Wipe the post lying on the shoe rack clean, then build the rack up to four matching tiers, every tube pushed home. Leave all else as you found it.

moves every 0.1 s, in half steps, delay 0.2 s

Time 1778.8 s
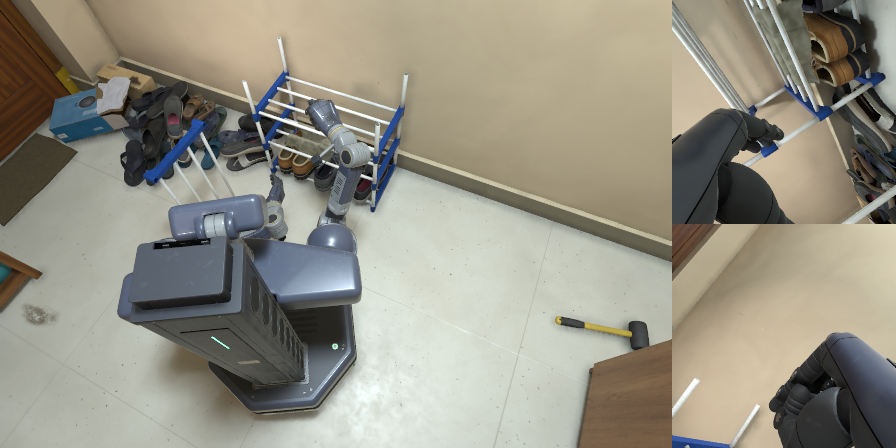C561 R464726472454555570470416545000t522544581i518547624m506543575r490540566l477538560e478791405 L411807453422525558438484423096t515512623i521396625m504394625r488393622l472395602e363800381

L423542498516490508500e457506463
L411540495515492504500e449502456
L407540493514492502500e446496458
L405540494513490500500
L405536497511490502500
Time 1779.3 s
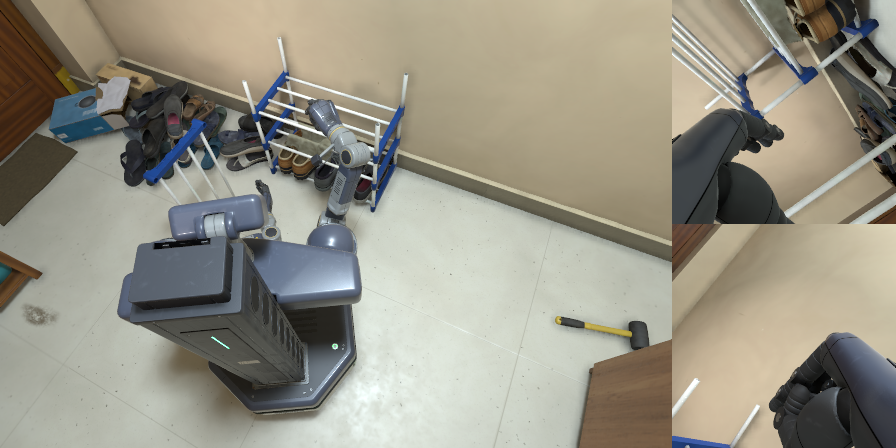C561 R464726472454555570470416545000t522544581i518547624m506543575r490540566l477538560e478791405 L394818454415506552447491415096t515512623i521396625m504394625r488393622l472395602e354802373

L410528503508492501500
L416520511507494500500
L427512520
L439504526
L454500522
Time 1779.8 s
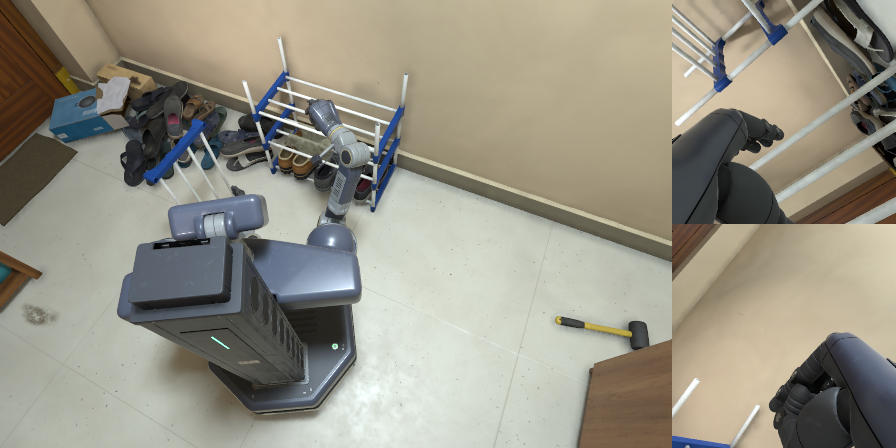C561 R464726472454555570470416545000t522544581i518547624m506543575r490540566l477538560e478791405 L369827454412500547453500412096t515512623i521396625m504394625r488393622l472395602e341798366

L468498514
L485498506500500500500
hold
L500498500
hold
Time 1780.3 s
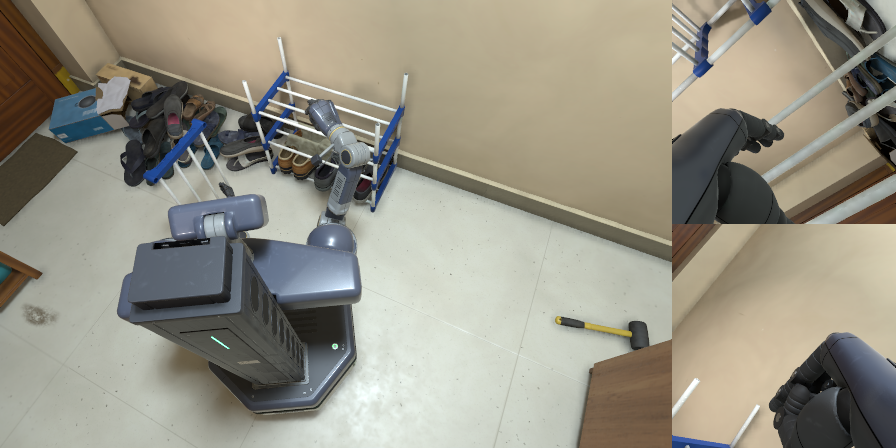C561 R464726472454555570470416545000t522544581i518547624m506543575r490540566l477538560e478791405 L357828459411500546454500411096t515512623i521396625m504394625r488393622l472395602e336794366

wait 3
R502496499 L503496500
hold
L500498500
hold
hold
L490498503
L479498509
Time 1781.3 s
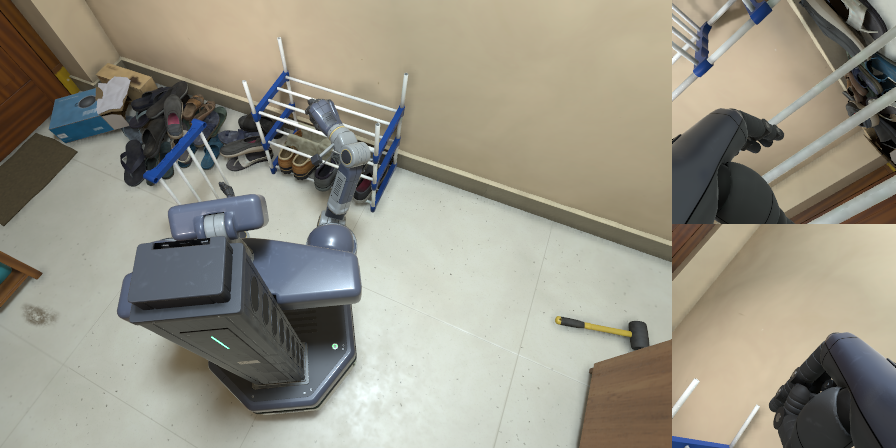C561 R464726472454555570470416545000t522544581i518547624m506543575r490540566l477538560e478791405 L358827459411500546454500411096t515512623i521396625m504394625r488393622l472395602e336794366

L469500516
L462498519501500502500
L462498519
L468498517
L474498512
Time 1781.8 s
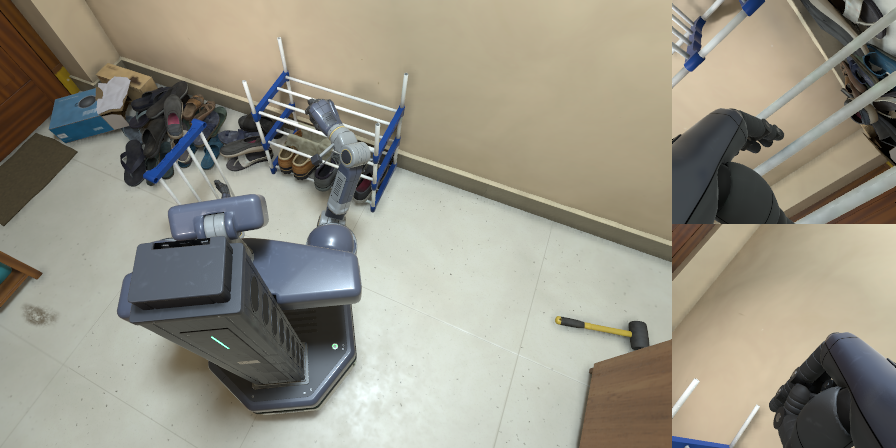C561 R464726472454555570470416545000t522544581i518547624m506543575r490540566l477538560e478791405 L351827462411500546454500411096t515512623i521396625m504394625r488393622l472395602e334792367

L482498509
hold
hold
Lt500496501i500504501m500505500r500504500l501503502
Lt500489501i500512501m500513500r500512500l501509505
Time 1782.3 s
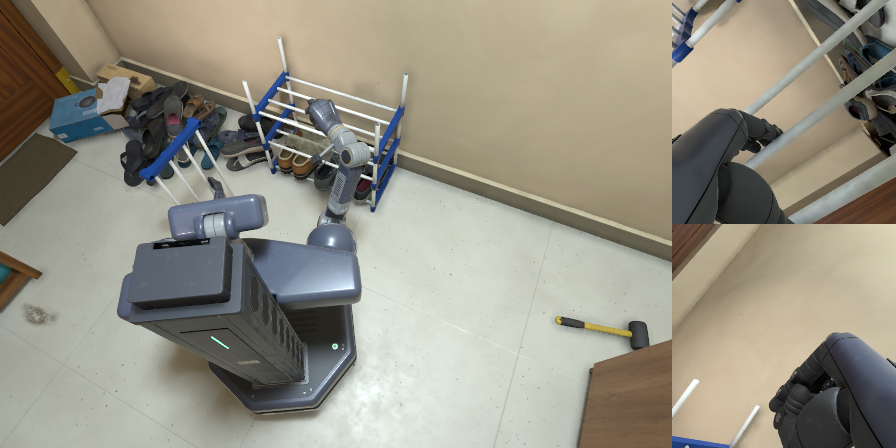C561 R464726472454555570470416545000t522544581i518547624m506543575r490540566l477538560e478791405 L345827465411500546454500411096t515512623i521395625m504394625r488393622l472395602e332790367

Lt500489501i500503501m500513500
Lt500487500i500497499m500513500r500511500l500507503
Lt500499500i500497499m500503500r500504500l500504502
Lt500492502i500505501m500501501r500501500
Lt500482502i500511502m500503500r500502500
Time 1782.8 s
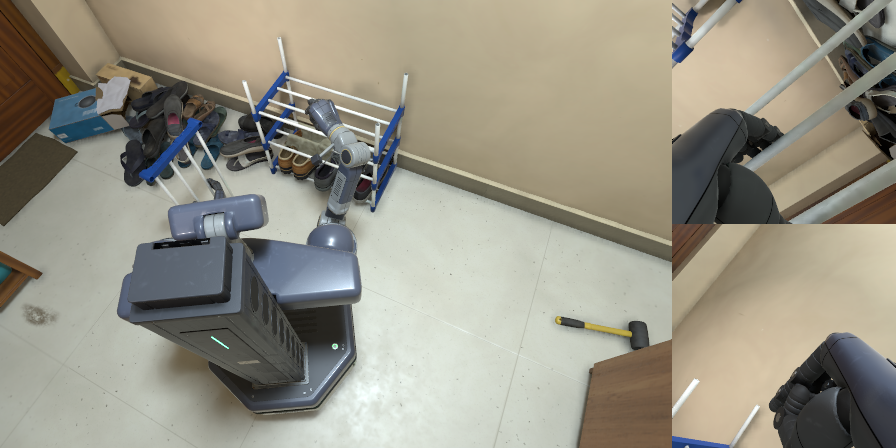C561 R464726472454555570470416545000t522544581i518547624m506543575r490540566l477538560e478791405 L345827465411500546454500411086t515503624i521399626m504406625r488404622l472404607e332790367

Lt501469501i500515502m500506500r500503500
Lt501469500i500514502m500508500r500505501
L500498500t501470499i500514501r500506501
Lm500508499
hold
Lm500508500
Lm500508500
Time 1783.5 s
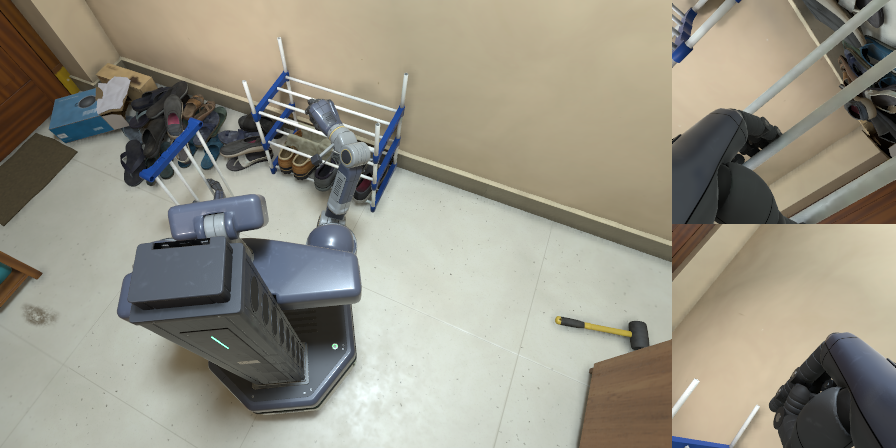C561 R464726472454555570470416545000t522544581i518547624m506543575r490540566l477538560e478791405 L345827465411500546454500411080t515500625i521404626m504406625r487404622l472406608e332790367

hold
hold
Lt500471499
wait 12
Lr501506501
hold
Li499514502
Lr500505500
hold
hold
Lr500506501
hold
hold
hold
Lr501505500
Lt499472500
hold
Lr500506501
Lt500471499i500514502
hold
Lr500505500
hold
hold
Lr501506501
hold
hold
hold
Lr500505501
hold
hold
L500492500
L500482500t500472500
L499468498
L499456498t498472500
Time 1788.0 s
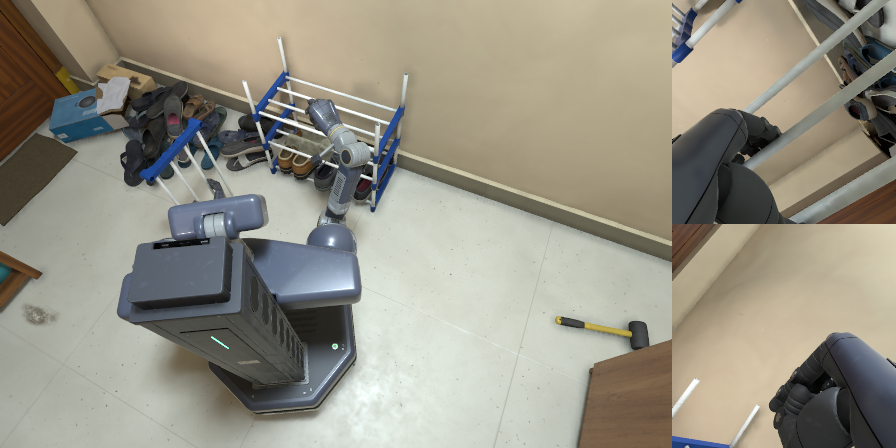C561 R464726472454555570470416545000t522544581i518547624m506543575r490540566l477538560e478791405 L345827465411500546454500411080t516500625i521403626m504406625r488404622l472406608e331790367

L500440500t498472499r500504500e479480499
L500428500e476476501
L502422499500500497500
L503424500500500493500t497472499m501508500r500505500
L504436502499500488500i499515502r501506501
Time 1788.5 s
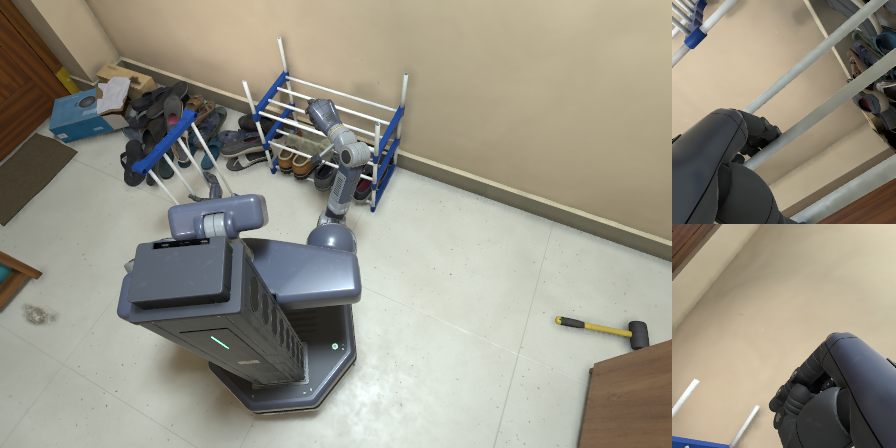C561 R464726472454555570470416545000t522544581i518547624m506543575r490540566l477538560e478791405 L345814465411500546454500411080t516500625i521403626m504406625r488404622l472406608e327786366

L504450502497498482500
L504460502495496476500
L506468501495496471500r500505500
L508470501494496469500
L507470502494498469500
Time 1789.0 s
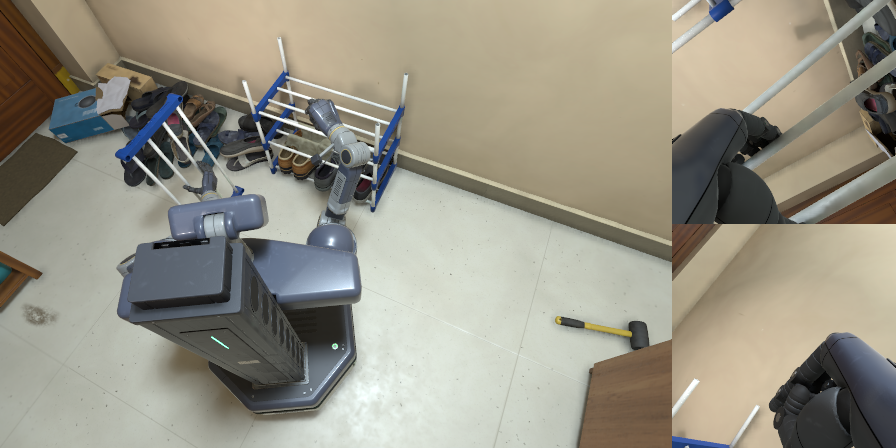C561 R464726472454555570470416545000t522544581i518547624m506543575r490540566l477538560e478791405 L346799466412514545455504411080t516500625i521403626m505406625r488404622l472406608e324783365

L506470501495498471500i500515502r500506501
L504470502494496472500e498490514
L507470502494496472500e496488518
L506470501495496471500m500508500
L504470502494496469500r500505500
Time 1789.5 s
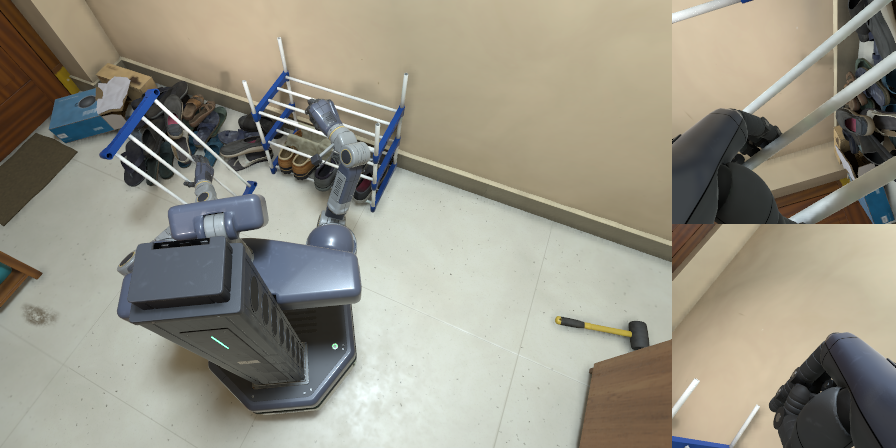C561 R464726472454555570470416545000t522544581i518547624m506543575r490540566l477538560e478791405 L347793466418541540460510409080t515500625i521403626m505406625r488404622l472406608e324782367

L504470502494498472500
L506470501494498472500
L504470502495496471500r500506501
L504470502495496471500
L504472502494496469500l500502501
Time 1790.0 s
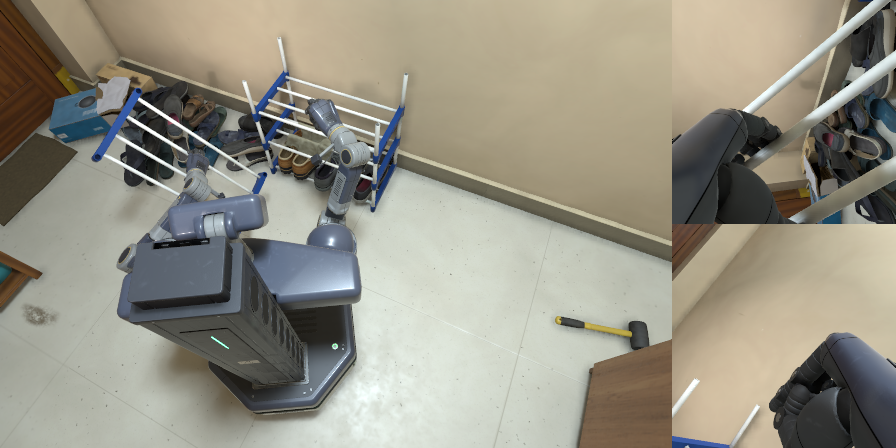C561 R464726472454555570470416545000t522544581i518547624m506543575r490540566l477538560e478791405 L349786467432565535467515407080t515500625i521403626m505406625r488403622l472406607e324780371

L504472502493496470500
L502470503494498472500e495482516
L504472502495498471500t499472499r501505500e495482514
L503472500495496471500l501500500
L504472502494496472500l501500500
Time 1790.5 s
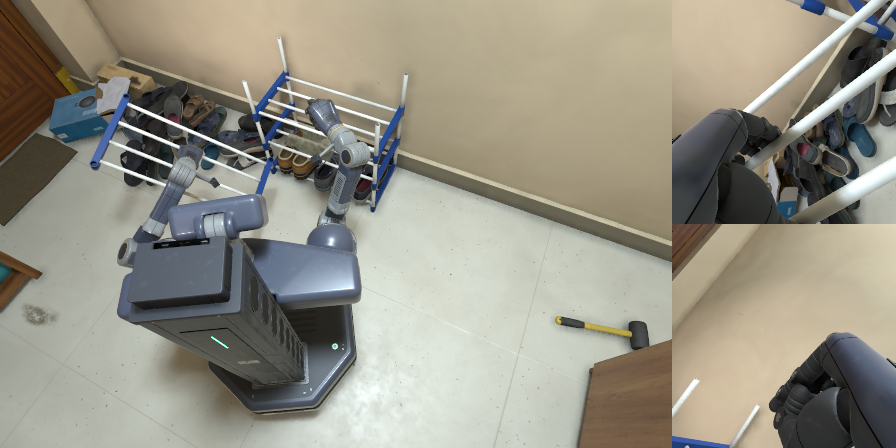C561 R464726472454555570470416545000t522544581i518547624m506543575r490540566l477538560e478791406 L351780467453583528474517405080t515500625i521403626m504406625r488404622l472407608e323777376

L502472503494496472500r500506501l500501500
L504472502494496469500
L507474500494496472500l499500500
L523482497493494475500r500505500l500499500
L544492492491492479500
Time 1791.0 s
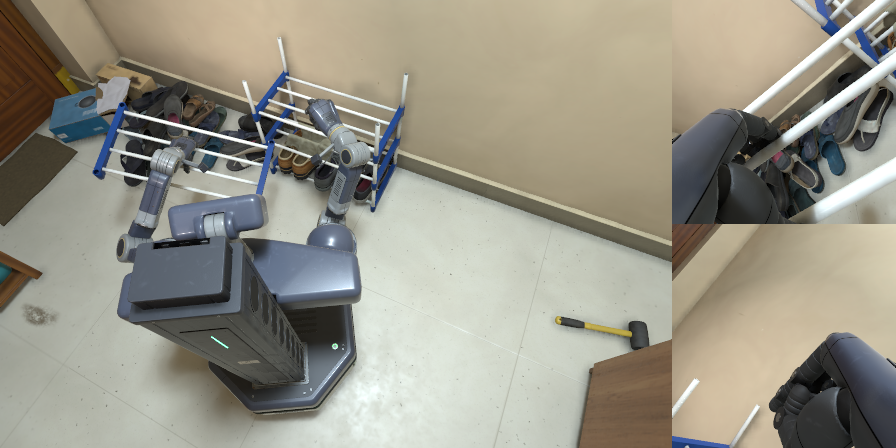C561 R464726472454555570470416545000t522544581i518547624m506543575r490540566l477538560e478791406 L353773468478595522483518403080t515500625i521403626m504406625r488404622l473407608e324774379

L569504485489490486500
R500500497501500502500 L588510484490486490500l500501500e526490541
L598516481488484491500t500472500r500506501
R502498499 L599518478487486492500
L596518480487488492500i499514501
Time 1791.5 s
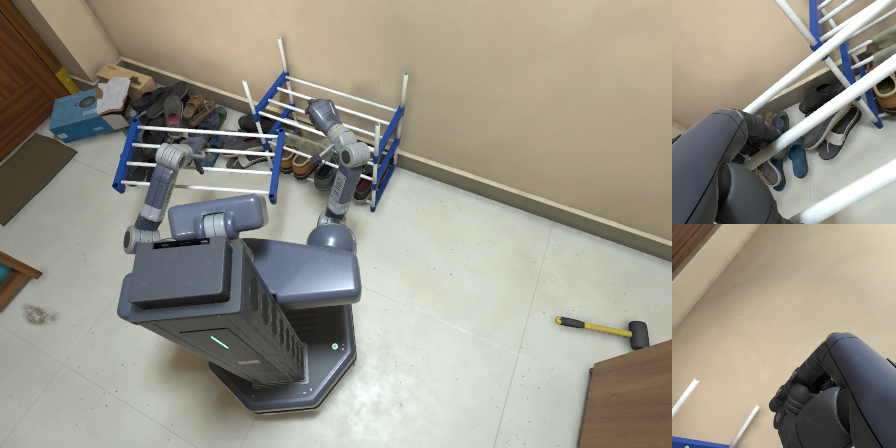C561 R464726472454554570470416545000t522544581i518547624m506543575r490540566l477538560e478791405 L368773465494599512495512401080t515500625i521403626m504406625r488404622l473406607e328773387

L585514483490488493500r501505501
L565510486492490496500t501472499
L540506490495494496500
L519500496r500504500
hold
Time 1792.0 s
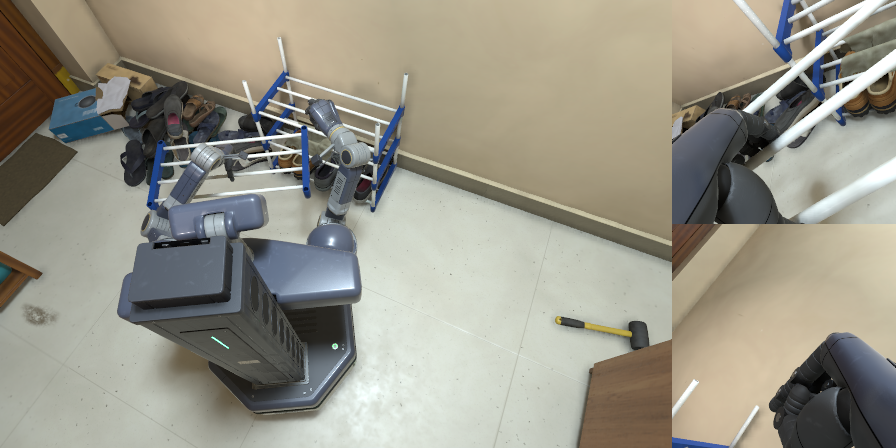C561 R464726472453554570470416545000t522544581i518547624m506543575r490540566l477538560e478791405 L392778460499600501507501400080t515500625i521404626m504406625r488404622l472407607e340772398

hold
Lr500505500
Li500514502
Lr500506501
hold
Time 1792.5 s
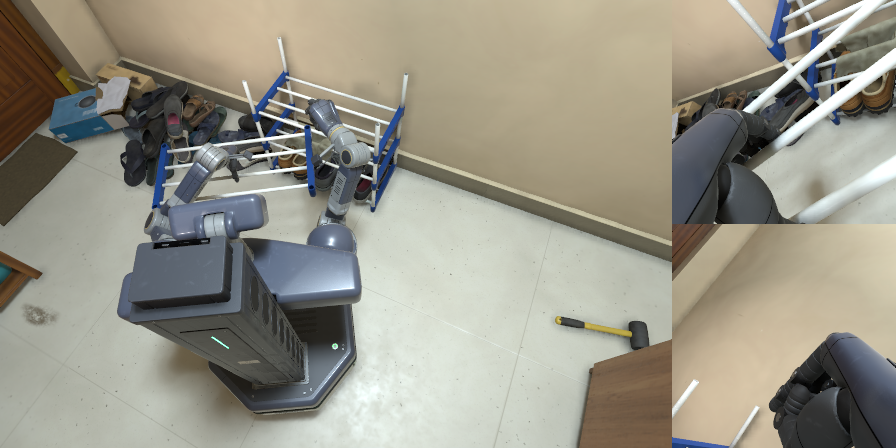C561 R464726472453554570470416545000t522544581i518547624m506543575r490540566l477538560e478791405 L394779459500600500508500400080t516500625i520403626m504406625r488404622l472407607e342772399

Lt499473500r501506501
Lr501505500
hold
Lm500508500
hold
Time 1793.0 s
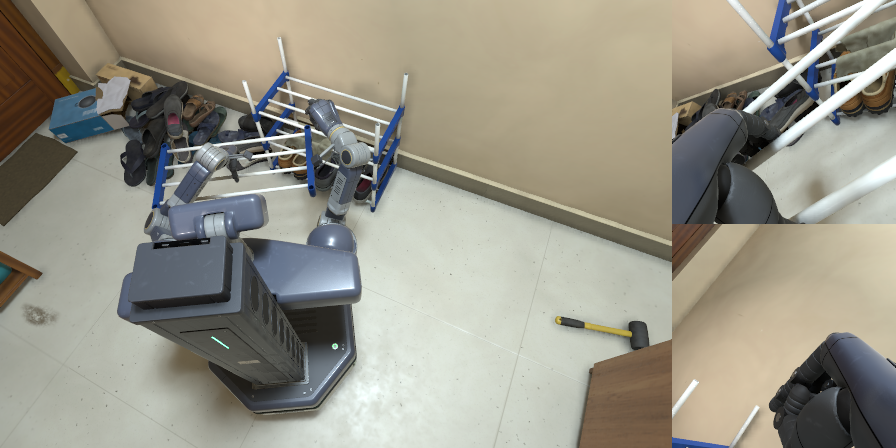C561 R464726472453554570470416545000t522544581i518547624m506543575r490540566l477538560e478791405 L394779459500600500508500400080t515500625i521403626m504407625r488404622l472407607e342772399

Lr500506501
Lt500472499
hold
Lr500505500
hold
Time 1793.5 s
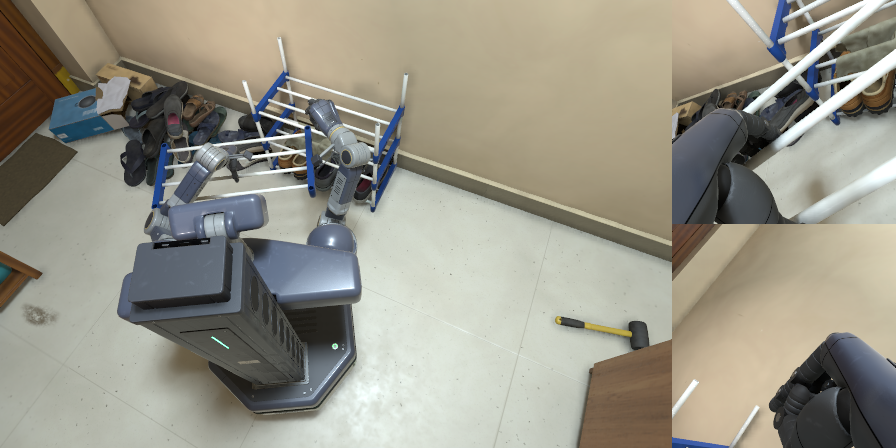C561 R464726472453554570470416545000t522544581i518547624m506543575r490540566l477538560e478791405 L394779459500600500508500400080t515500625i521404626m504407625r488404622l472407607e342772399

hold
hold
Lt499472500r501506501
hold
hold
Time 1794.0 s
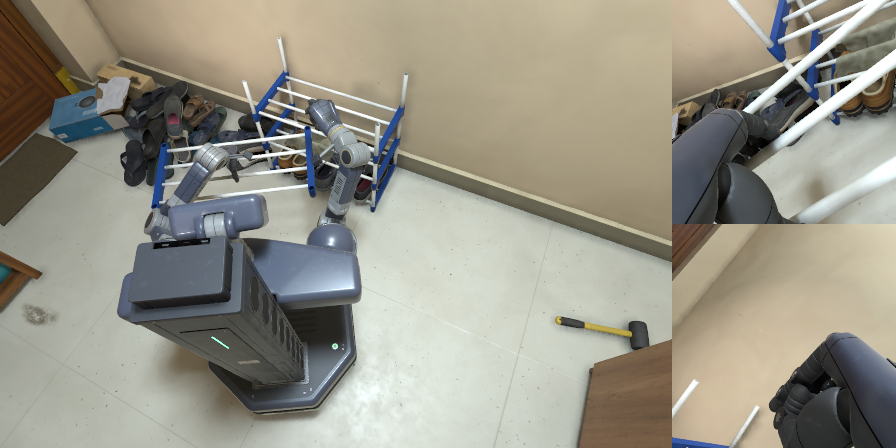C561 R464726472453554570470416545000t522544581i518547624m506543575r490540566l477538560e478791405 L394779459500600500508500400080t516500625i521403626m504407625r488404622l472407607e342772399

Lm500508499r500505500
hold
hold
Lr501506501
hold
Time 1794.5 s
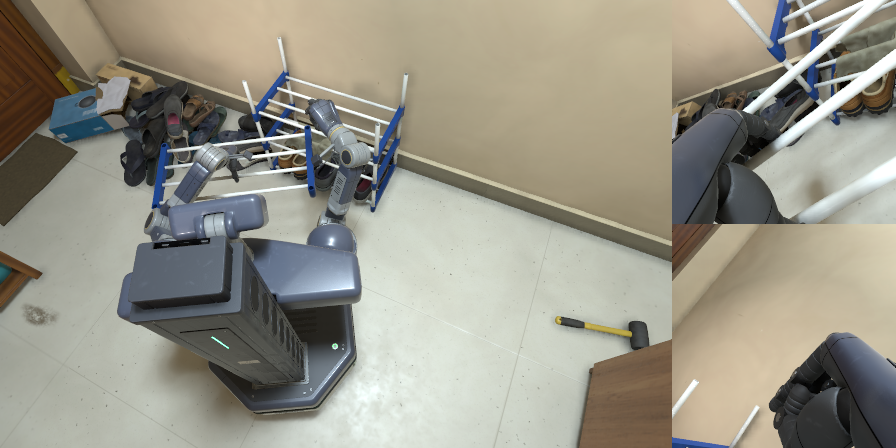C561 R464726472453554570470416545000t522544581i518547624m506543575r490540566l477538560e478791405 L394779459500600500508500400080t515500625i521403626m504407625r488404622l472407607e342772399

Lm500507500
Lr500505500
hold
hold
Lr501506501
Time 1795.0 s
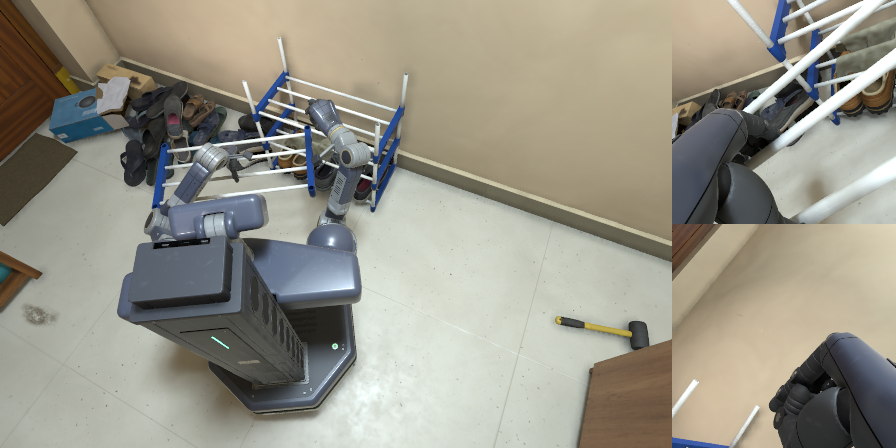C561 R464726472453554570470416545000t522544581i518547624m506543575r490540566l477538560e478791405 L394779459500600500508500400080t515500625i521403626m504407625r488404622l472407607e342772399

hold
hold
Lr500505501
hold
hold
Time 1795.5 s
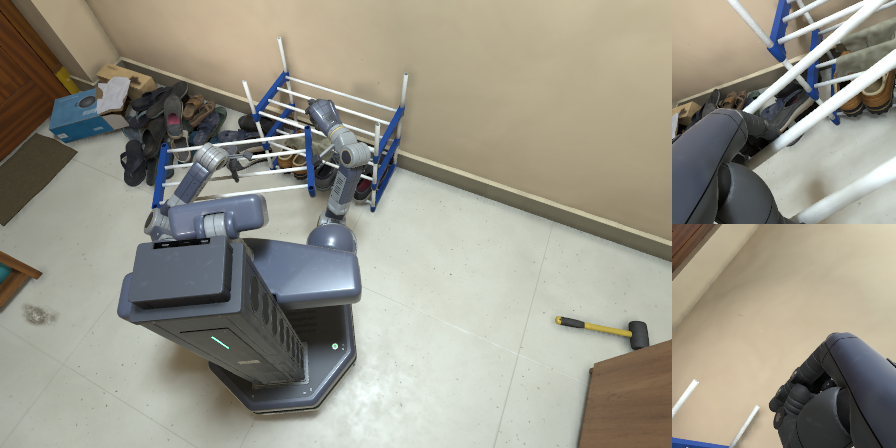C561 R464726472453554570470416545000t522544581i518547624m506543575r490540566l477538560e478791405 L394779459500600500508500400080t515500625i521403626m504407625r488404622l472407607e342772399

Lr500504500
hold
hold
Lr501505501
Lr501506501
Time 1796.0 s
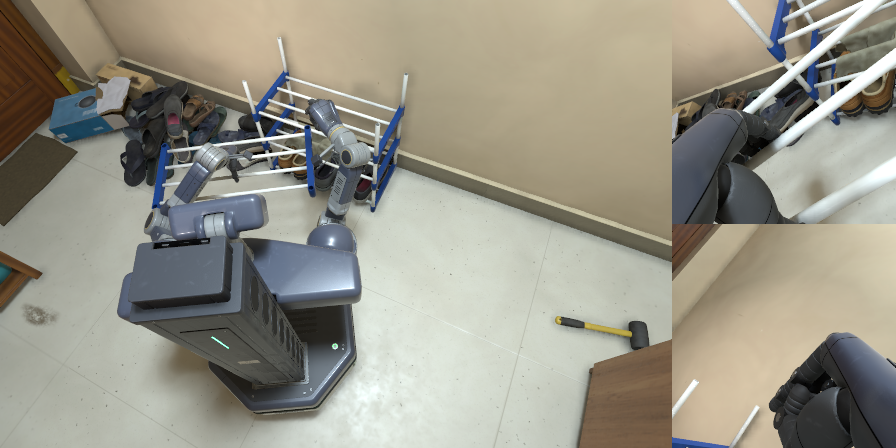C561 R464726472453554570470416545000t522544581i518547624m506543575r490540566l477538560e478791405 L394779459500600500508500400080t515500625i521403626m504406625r488404622l472407607e342772399

hold
Lr500505500
hold
hold
hold
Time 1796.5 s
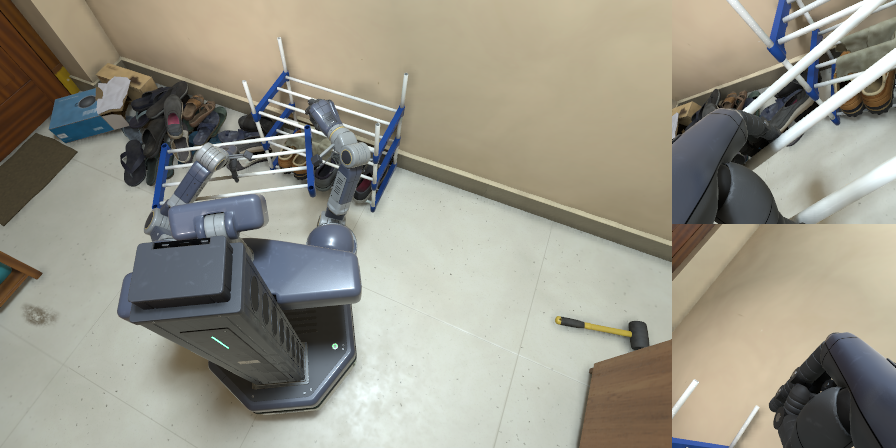C561 R464726472453554570470416545000t522544581i518547624m506543575r490540566l477538560e478791405 L394779459500600500508500400080t515500625i521403626m504406625r488404622l472407607e342772399

Lr500506501
hold
hold
Lr501505500
hold
hold
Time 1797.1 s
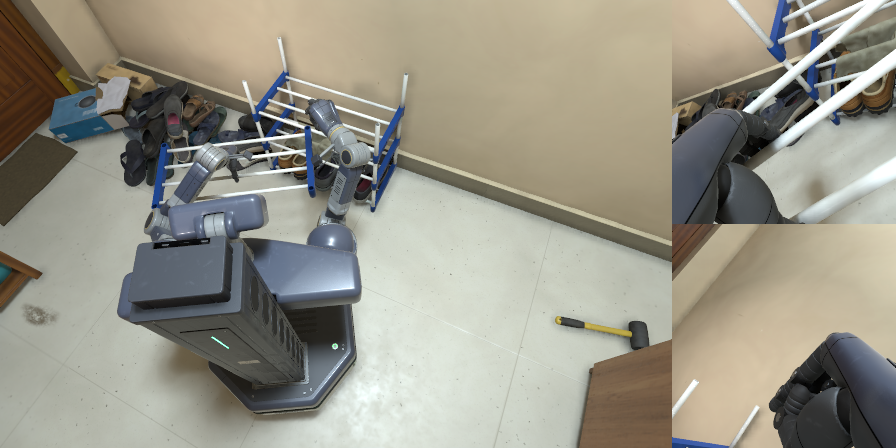C561 R464726472453554570470416545000t522544581i518547624m506543575r490540566l477538560e478791405 L394779459500600500508500400080t515500625i521403626m504406625r487404622l472407607e342772399

hold
Li500515502r500506501
hold
hold
Lt500472499r500505501
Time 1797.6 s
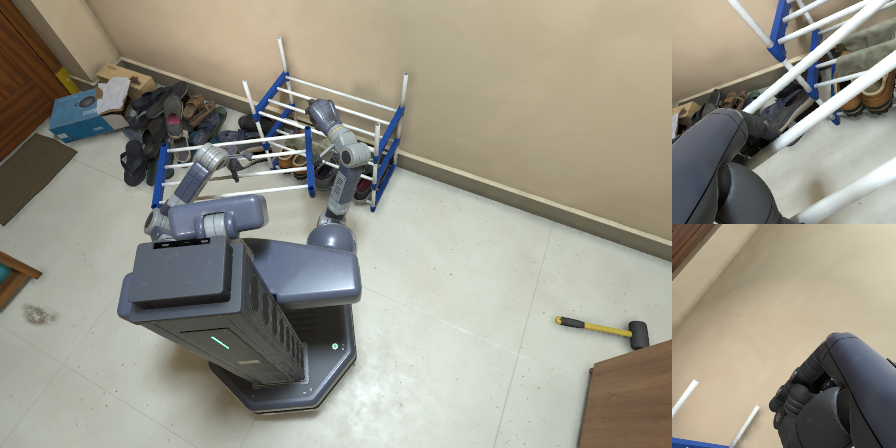C561 R464726472453554570470416545000t522544581i518547624m506543575r490540566l477538560e478791405 L394779459500600500508500400080t515500625i521403626m504406625r488404622l472407607e342772399

hold
hold
Lr501504500
hold
hold
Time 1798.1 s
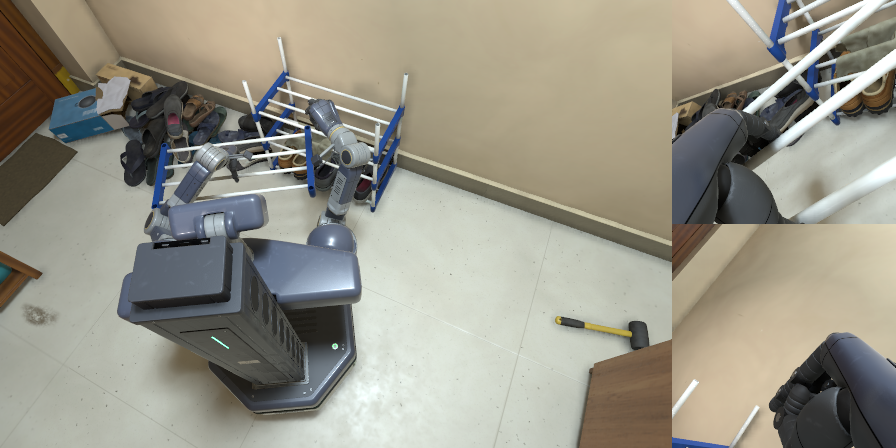C561 R464726472453554570470416545000t522544581i518547624m506543575r490540566l477538560e478791405 L394779459500600500508500400080t515500625i521403626m504406625r488404622l472407607e342772399

Lr500505501
hold
hold
hold
Lr500504500
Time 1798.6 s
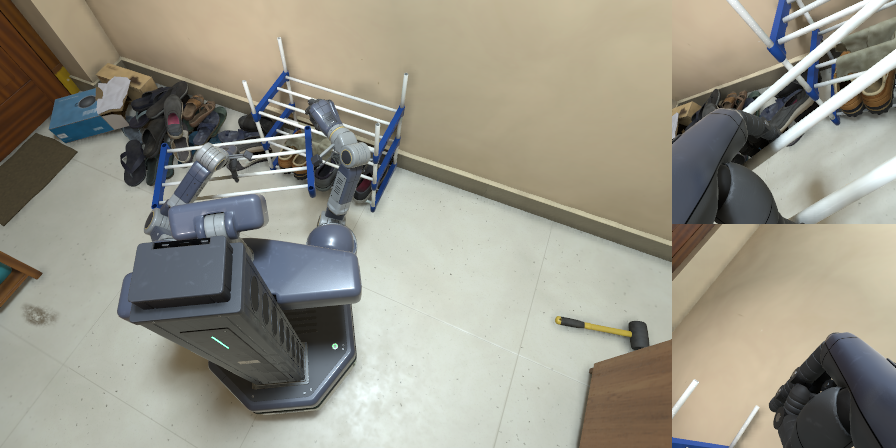C561 R464726472453554570470416545000t522544581i518547624m506543575r490540566l477538560e478791405 L394779459500600500508500400080t515500625i521403626m504406625r488404622l472407607e342772399

Li499515502
hold
Lr500505500
Li500516502
Lr501506501
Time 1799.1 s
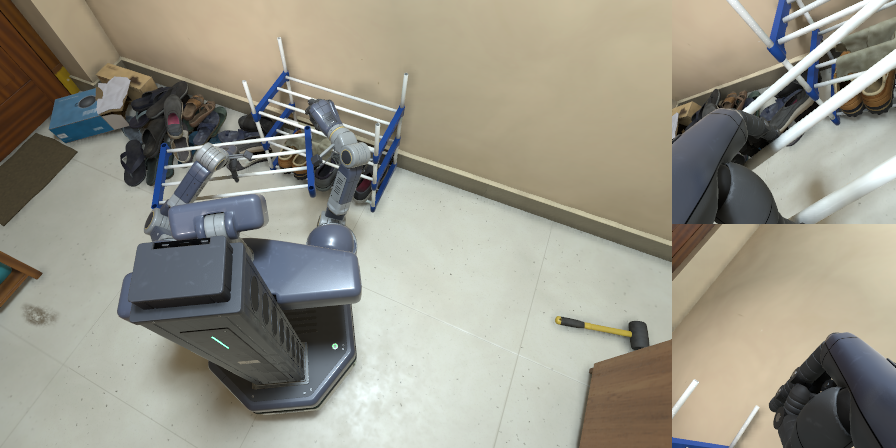C561 R464726472453554570470416545000t522544581i518547624m506543575r490540566l477538560e478791405 L394779459500600500508500400080t515500625i520403626m504406625r487404622l472407607e342772399

hold
hold
Lr500505500
Lr500504500
hold
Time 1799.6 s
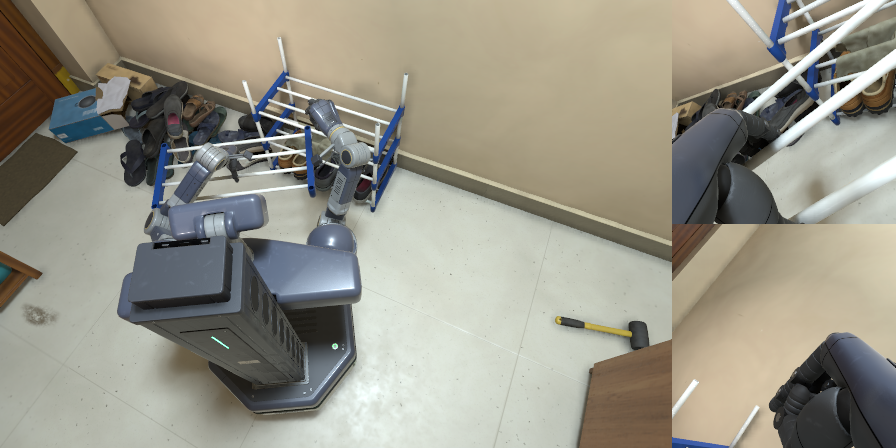C561 R464726472453554570470416545000t522544581i518547624m506543575r490540566l477538560e478791405 L394779459500600500508500400080t515500625i520403626m504406625r488404622l472407607e342772399

Lr501505501
hold
hold
Lt500473500r500505500
Lr500504500
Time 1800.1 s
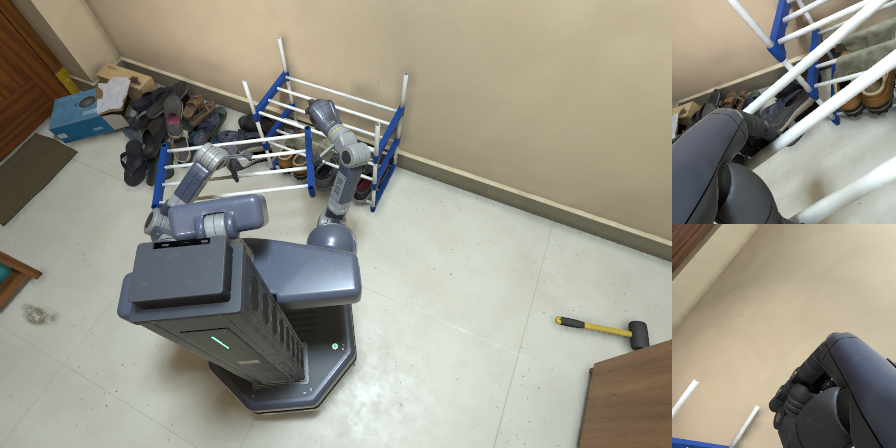C561 R464726472453554570470416545000t522544581i518547624m506543575r490540566l477538560e478791405 L394779459500600500508500400080t515500625i520403626m504406625r488404622l472407607e342772399

hold
Lm500508499r500505501
hold
hold
Lr501504500
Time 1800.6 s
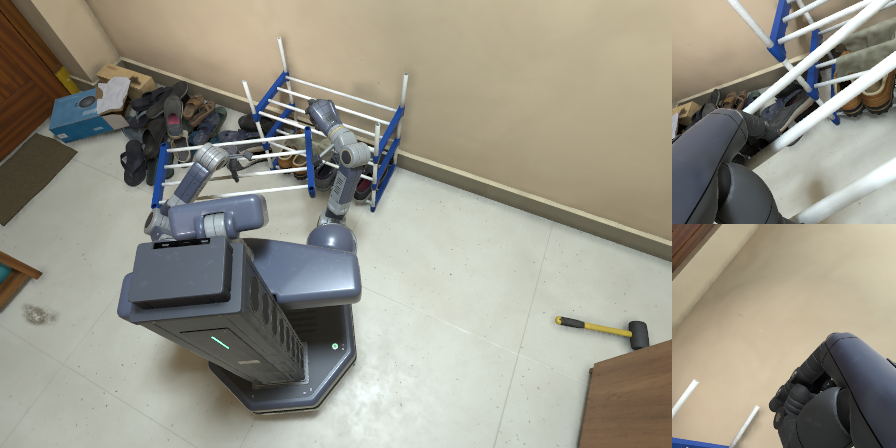C561 R464726472453554570470416545000t522544581i518547624m506543575r490540566l477538560e478791405 L394779459500600500508500400080t515500625i520403626m504407625r488404622l472407607e342772399

Li500515502
hold
Lr500505500
hold
hold
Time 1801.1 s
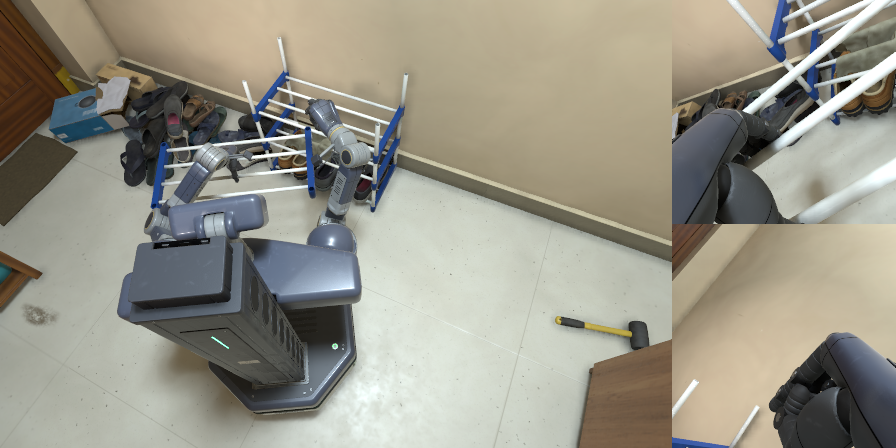C561 R464726472453554570470416545000t522544581i518547624m506543575r490540566l477538560e478791405 L394779459500600500508500400080t515501625i521403626m504407625r488404622l472407607e342772399

Lr500505501
hold
hold
hold
Lr500504500
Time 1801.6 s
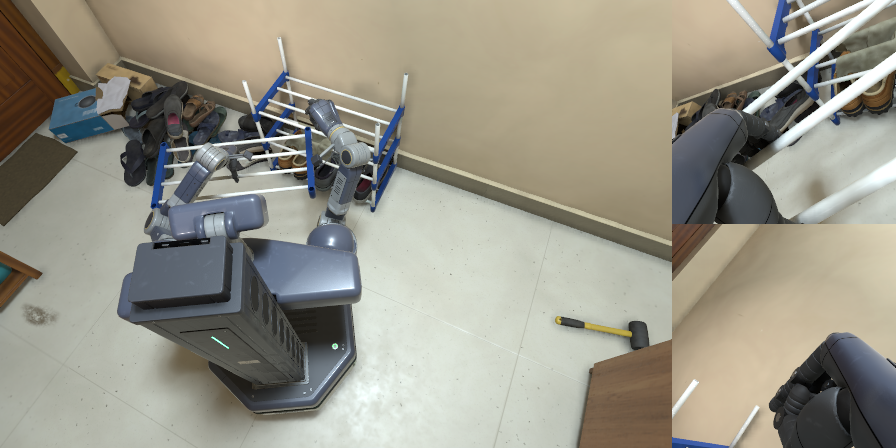C561 R464726472453554570470416545000t522544581i518547624m506543575r490540566l477538560e478791405 L394779459500600500508500400080t515501625i521403626m504407625r487404622l472407607e342772399

hold
hold
Lr501505500
hold
hold
Lr500506501
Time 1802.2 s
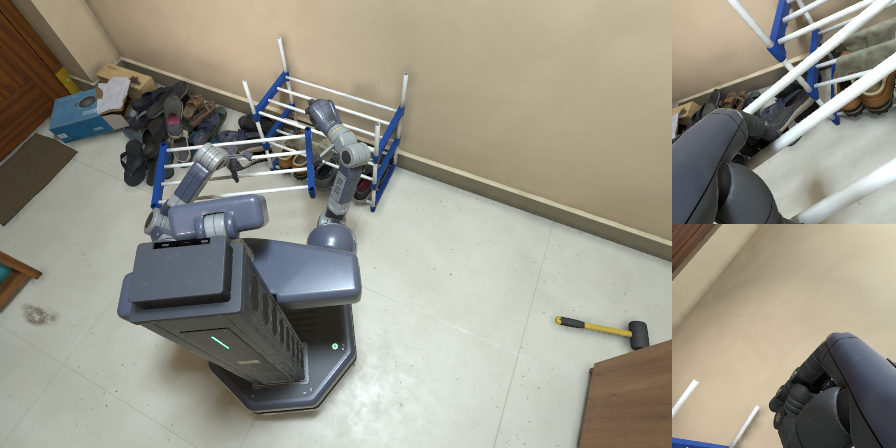C561 R464726472453554570470416545000t522544581i518547624m506543575r490540566l477538560e478791405 L394779459500600500508500400080t515501625i521403626m504407625r488404622l472407607e342772399

R499498498
R499490498e493490500 L499488498e497484502
R500478497e493478500 L499476498r500505500e497472502
R500466497e497468500 L500466497m501507500r500504500e498464501
R502458499e501460502 L502458499e502460503
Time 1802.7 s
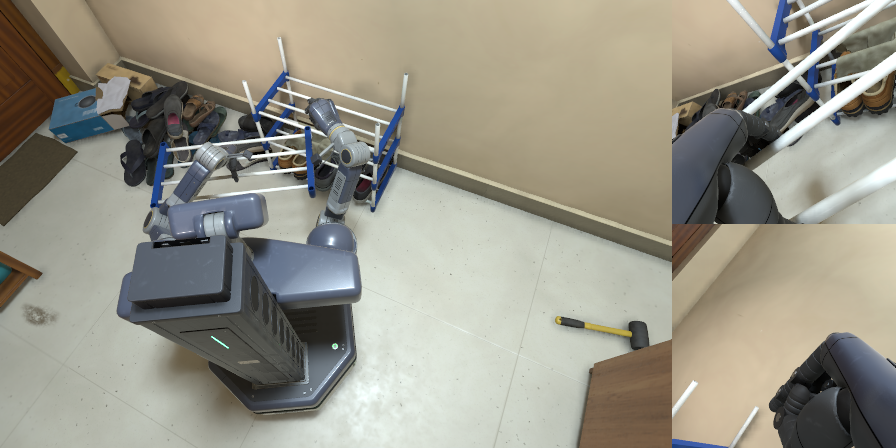C561 R464725472453554570470416545000t522544581i518547624m506543575r490540566l477538560e477790405 L394777459500600500508500400080t515501625i521404626m504407625r488405622l472407607e341771399

R500450500e500454507 L500448500r500505501e502454506
R499450498e500454507 L499448498e502454506
R499456498e500460503 L500454497e502458503
R502464499e500464497 L502462499r501505500e503462500
R502462499e500464497 L502460499r501504500e501460502
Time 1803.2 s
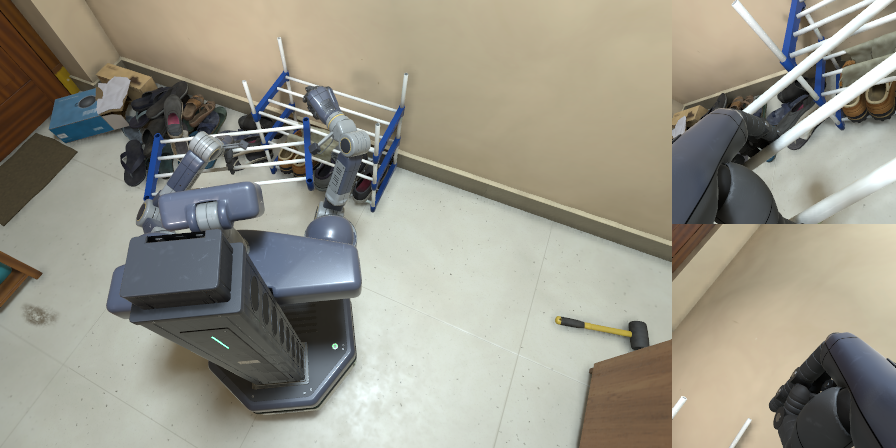C561 R464712472453554570470416545000t522544581i518547624m506543575r490540566l477538560e477779407 L394765459500600500508500400081t515501625i521403626m504407625r487404622l472407607e341760400

R500462497e500462497 L499460498e501460502
R500460497e499462498 L499458498r500505501e501460502
R500460497e499462498 L500460500e501462502
R499460498e500460500 L502458499e501460502
R499462498e500462497 L500460497i499514501r500504500e501460502
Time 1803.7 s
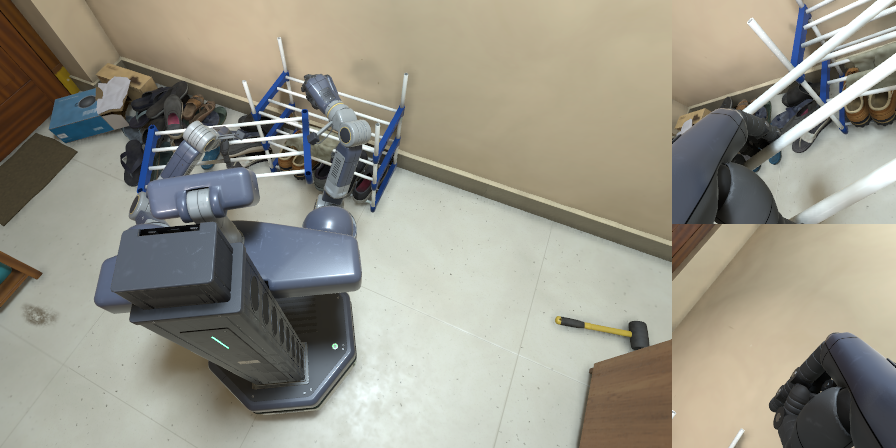C561 R464702472453554570470416545000t522544581i518547624m506543575r490540566l477538560e477768407 L394755459500600500508500400081t515501625i521403626m504407625r488404622l472407607e341750400

R502460499e500462497 L500460497e501460502
R502458499e500460500 L499456498e501458502
R500458497e500460500 L500456500r500505501e501458502
R500460497e499462498 L500458500m500507500e501460502
R500460497e499462498 L500460497e501460502
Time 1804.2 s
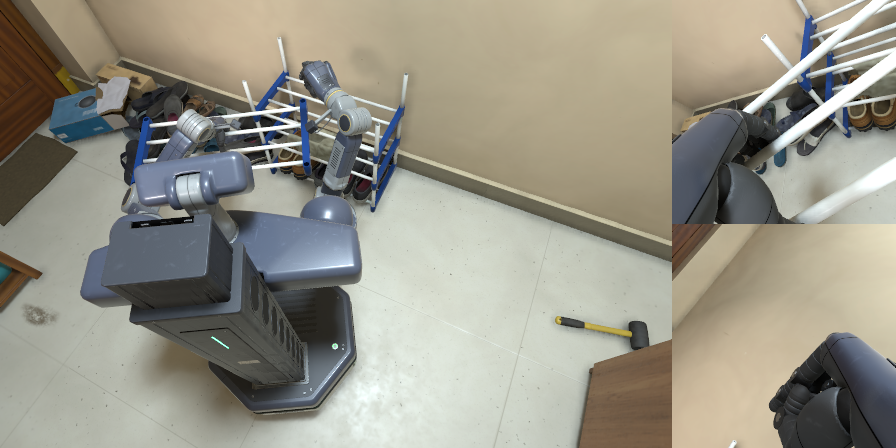C561 R464691472453554570470416545000t522544581i518547624m506543575r490540566l477538560e477757407 L394744459500600500508500400080t515501625i520404626m504407625r488404622l472407607e341739400

R499460498e500462500 L500458497r500504500e501460502
R499464498e500464497 L500462497e501462502
R502472499e498470491 L500470500e500468497
R502484499e498482491 L500482500i500514502r501505500e500478497
Re499494496 Le502492499
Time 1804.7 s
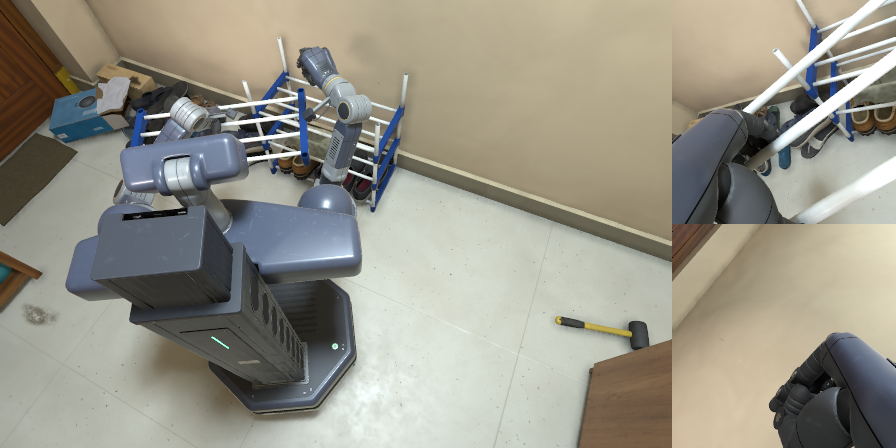C561 R464681472453554570470416545000t522544581i518547624m506543575r490540566l477538560e477747406 L394734459500600500508500400080t515500625i520404626m504407625r487404622l472407607e341728400

hold
Lr500506501
R500496497
hold
Lr500505500
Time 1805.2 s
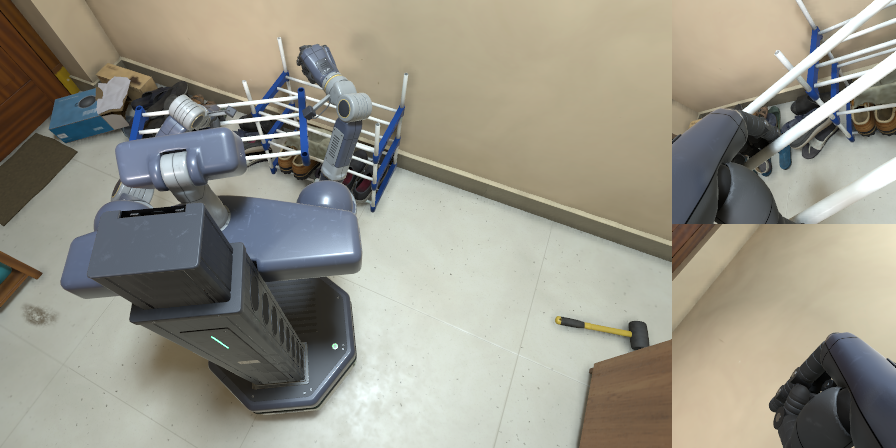C561 R464680472453554570470416545000t522544581i518547624m506543575r490540566l477538560e477745405 L394733459500600500508500400080t515501625i520404626m504407625r488404622l472407607e341726399

Lr500504500
hold
Lr500505501
B502500499
B503500497
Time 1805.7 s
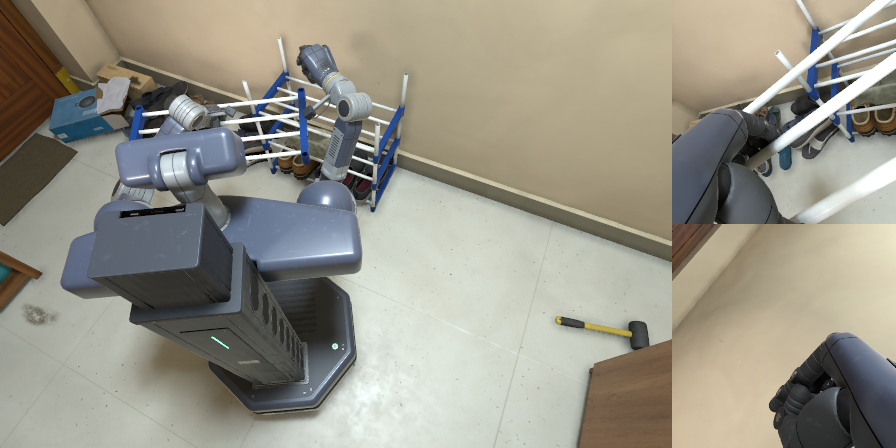C561 R464680472453554570470416545000t522544581i518547624m506543575r490540566l477538560e477744405 L394732459500600500508500400080t515500625i520403626m504407625r487404622l472407607e341726399

B504500497
Lr501504500 B505500496
B506500495
B506500495
Lr500505501 B507499495
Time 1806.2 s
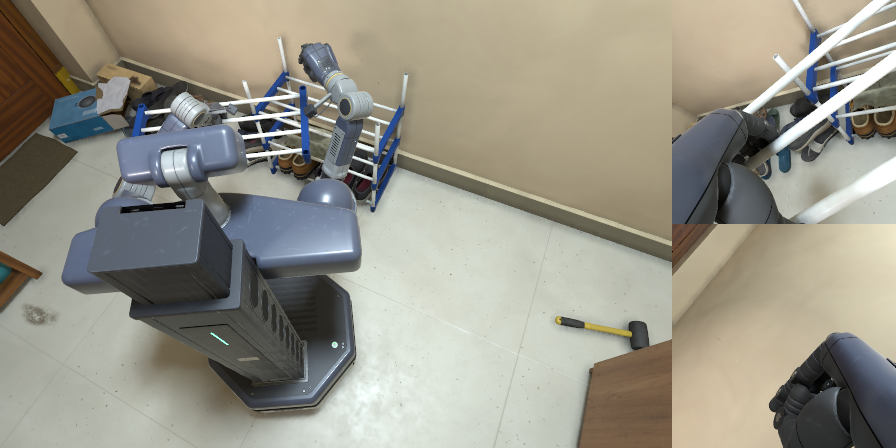C561 R465680474454554571471416545000t522544581i518547624m506543575r490540566l477538560e478744407 L396732462500600500507500400080t515500625i520403626m504407625r488404622l472407607e342726402

B508499494
B509500493
Lr500504500 B509500492
B509500492
B510499492
